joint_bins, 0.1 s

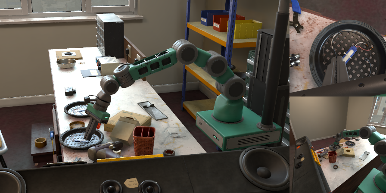R joints 4 41 12 63 -5 39 152, 767 -25 33, 42 4 -91, 43 -89 16, 2. Torso joints 408. Camera 1007 1463 830, -30 -88 -37, -95 32 1

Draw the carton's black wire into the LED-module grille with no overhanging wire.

128 128 128 128 128 128 128 97 128
